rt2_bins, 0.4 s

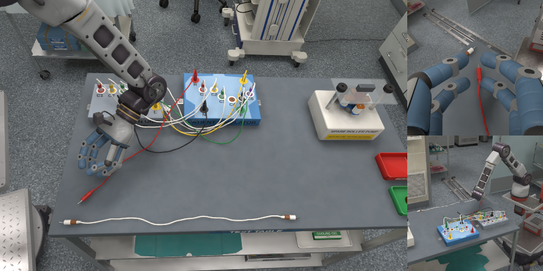R 605 -184 97, -73 -48 -48, -48 87 -14, 13, tips 18 -15 147, 18 15 147, -18 15 147, -18 -15 147. Base. Camera 705 -570 767, 25 49 -84, 93 -35 8

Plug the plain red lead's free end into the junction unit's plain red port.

0 114 115 82 141 161 126 228 128 128 128 128 128 128 128 128 128 128 128 128 128 128 128
